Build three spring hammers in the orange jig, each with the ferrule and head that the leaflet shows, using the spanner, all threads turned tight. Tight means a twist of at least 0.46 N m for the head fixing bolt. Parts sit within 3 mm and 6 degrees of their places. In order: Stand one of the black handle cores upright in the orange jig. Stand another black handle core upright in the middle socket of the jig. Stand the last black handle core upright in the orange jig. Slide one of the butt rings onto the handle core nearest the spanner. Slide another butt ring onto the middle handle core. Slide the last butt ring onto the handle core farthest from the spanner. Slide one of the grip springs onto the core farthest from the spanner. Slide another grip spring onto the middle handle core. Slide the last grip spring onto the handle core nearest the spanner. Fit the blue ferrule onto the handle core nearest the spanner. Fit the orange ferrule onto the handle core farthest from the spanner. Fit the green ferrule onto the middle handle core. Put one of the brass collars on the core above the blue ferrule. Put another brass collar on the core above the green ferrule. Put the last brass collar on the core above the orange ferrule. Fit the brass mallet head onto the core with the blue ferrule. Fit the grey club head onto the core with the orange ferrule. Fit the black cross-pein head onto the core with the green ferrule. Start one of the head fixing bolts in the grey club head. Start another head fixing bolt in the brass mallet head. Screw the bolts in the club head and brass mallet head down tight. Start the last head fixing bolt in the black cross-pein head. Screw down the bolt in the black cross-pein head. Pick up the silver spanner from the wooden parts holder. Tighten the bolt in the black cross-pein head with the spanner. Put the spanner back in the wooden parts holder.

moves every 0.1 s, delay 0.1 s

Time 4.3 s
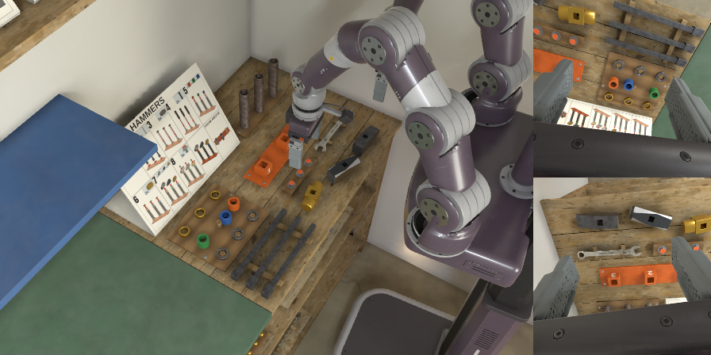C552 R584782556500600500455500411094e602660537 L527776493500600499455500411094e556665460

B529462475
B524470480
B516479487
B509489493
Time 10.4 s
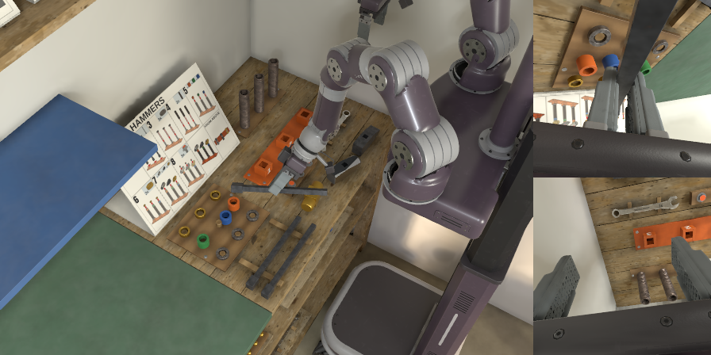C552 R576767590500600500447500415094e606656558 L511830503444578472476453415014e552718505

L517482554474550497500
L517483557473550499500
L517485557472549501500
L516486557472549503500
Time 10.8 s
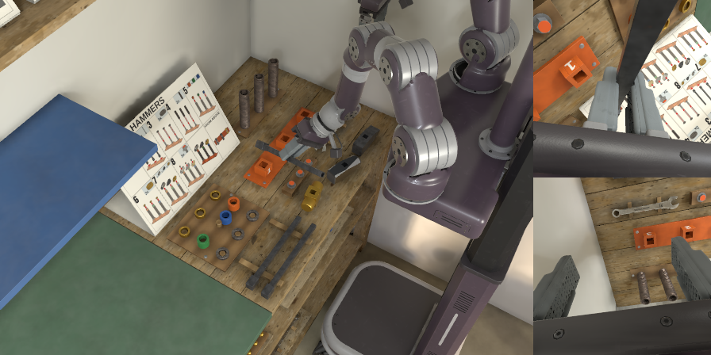C552 R576767591500600500447500415094e606656558 L518823527434574489429434476014e563714513

L515487557472548505500
L514488558472547508500
L514491558472546510500
L514492560472546512500
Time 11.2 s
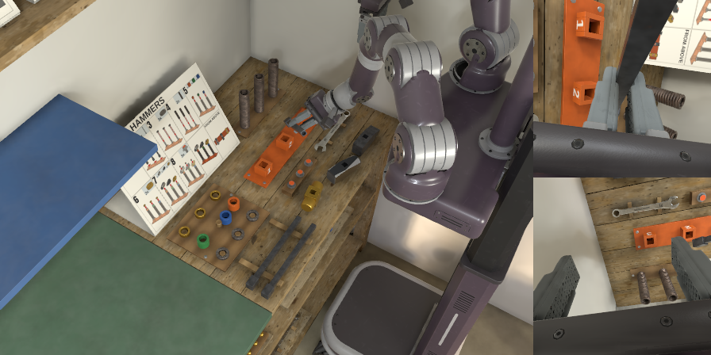C552 R576767591500600500447500415094e606656558 L525819551428569507444437554014e572715520

L514493560472545514500
L515495559473545516500
L515498558473544518500
L515501555475540519500
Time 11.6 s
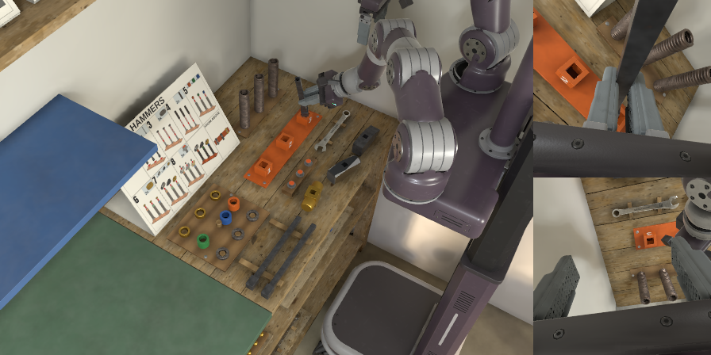C552 R576767591500600500447500415094e606656558 L531817577428563528507466594014e577721525

L512507540482530515500
L508511523491518509500
L504508509497508504500
hold
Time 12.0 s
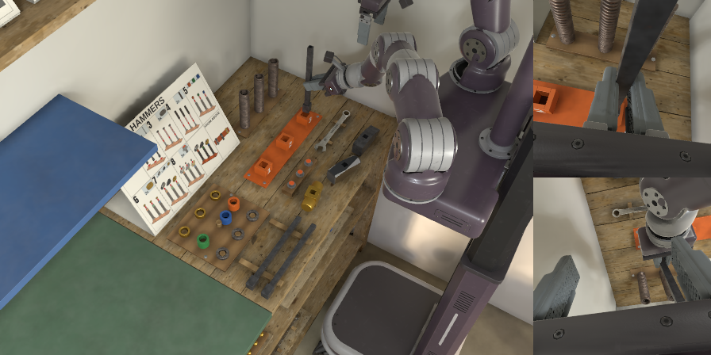C552 R576767591500600500447500415094e606656558 L536821594430558542551499586014e579733526

hold
hold
hold
hold
hold
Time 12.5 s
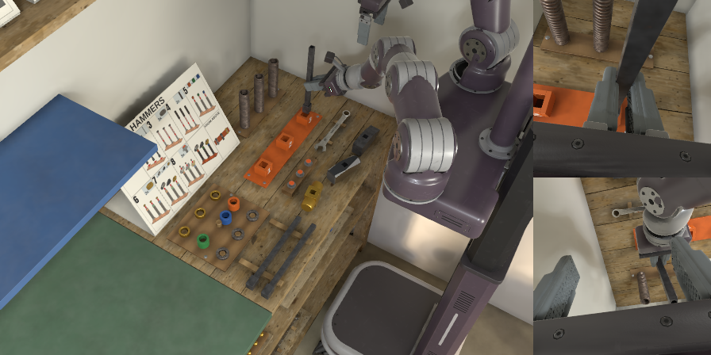C552 R576767591500600500447500415094e606656558 L536822595431557544553500585014e579734526

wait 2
L499501499
L497505500
L497508500
L498508500
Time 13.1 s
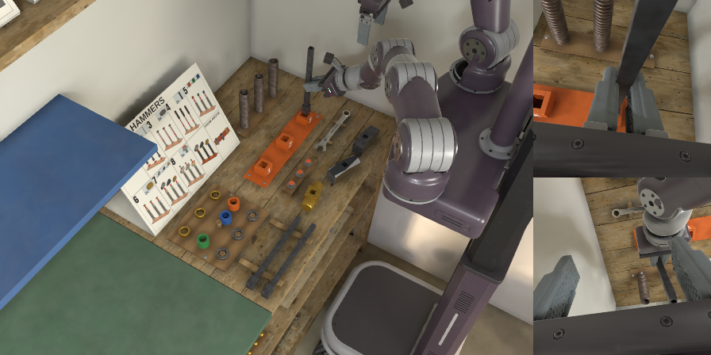C552 R576767591500600500447500415094e606656558 L536823595431557543553500585014e579736526

L500507500
L501507499
hold
L500507497500501499500
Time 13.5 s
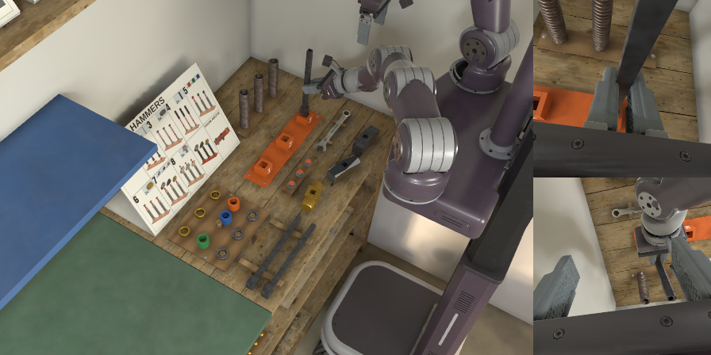C552 R576767590500600500447500415094e606656558 L535826596430556544553500585014e579741526

hold
hold
L500499498
L500493498
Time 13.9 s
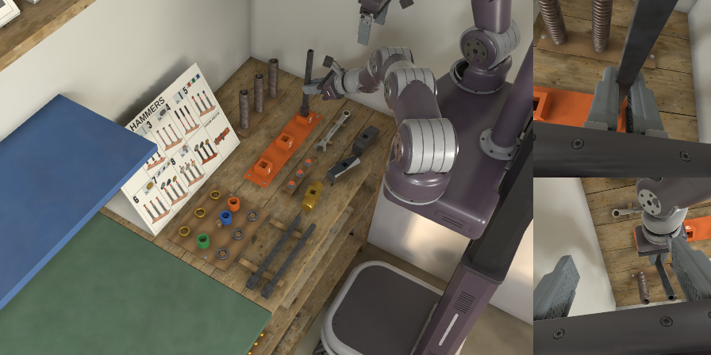C552 R576767590500600500447500415094e606656558 L535826596430556544553500585014e579741526

L500492498
hold
hold
hold
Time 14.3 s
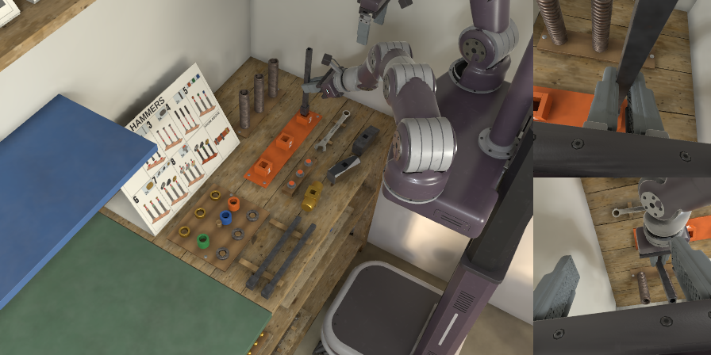C552 R576767591500600500447500415094e606656558 L535825596431557544554500584014e578738526

hold
hold
L500501499
L501505499
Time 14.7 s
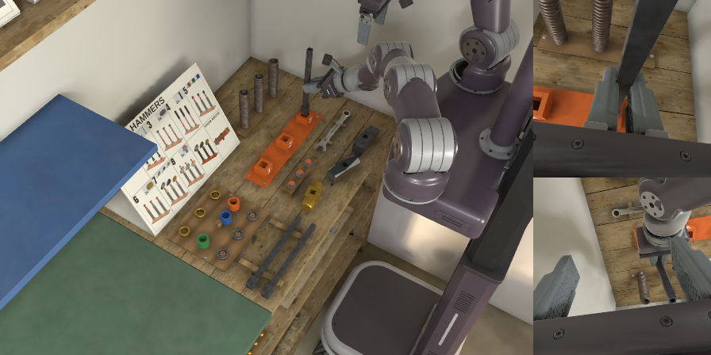C552 R576767591500600500447500415094e606656558 L535824596431557544554500584014e578738526

L501506498
L501506498
hold
hold
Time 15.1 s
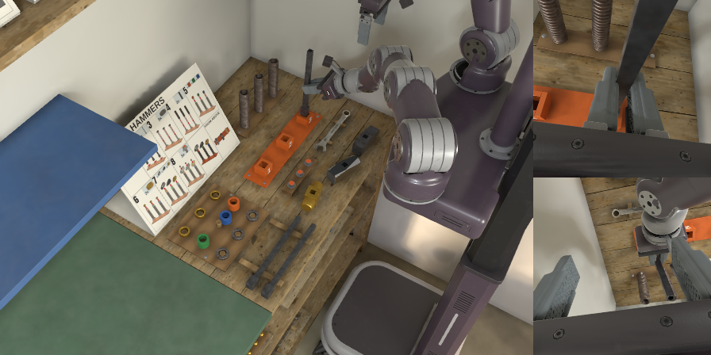C552 R576767590500600500447500415094e606656558 L535826596430556544553500585014e579741526

hold
hold
L500499498
L500493498
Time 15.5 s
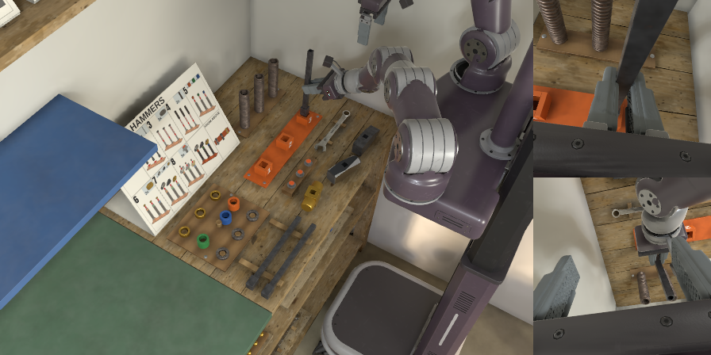C552 R576767590500600500447500415094e606656558 L535826596430556544553500585014e579741526

L499492498
L500493499
hold
hold
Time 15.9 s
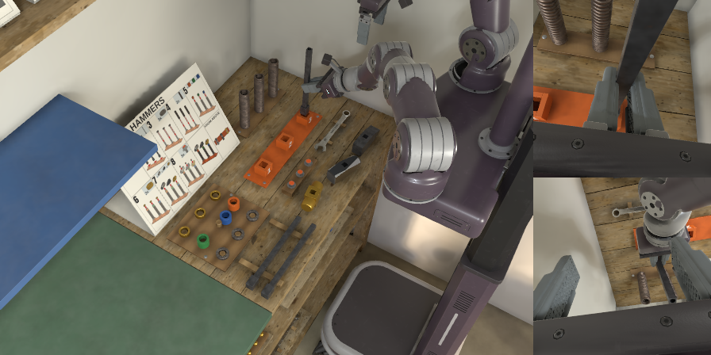C552 R576767591500600500447500415094e606656558 L535825596431557544554500584014e578738526

hold
hold
L500501498
L501505498
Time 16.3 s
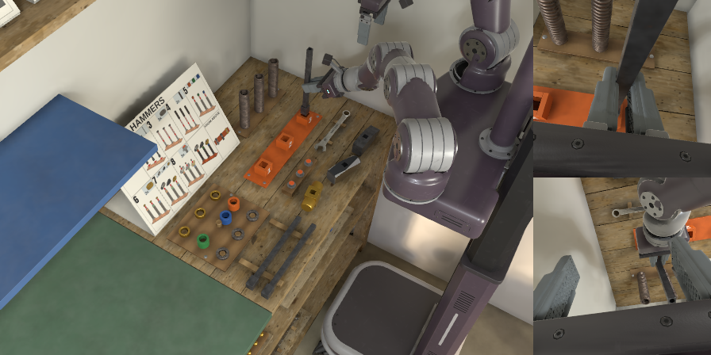C552 R576767591500600500447500415094e606656558 L535824596431557544554500584014e578738526

L501507498
L501506498
hold
L500506498
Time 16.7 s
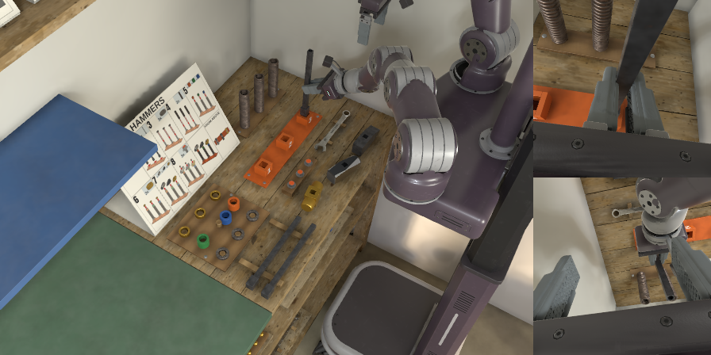C552 R576767590500600500447500415094e606656558 L535826596430556544553500585014e579741525

hold
hold
L500499498
L500493498
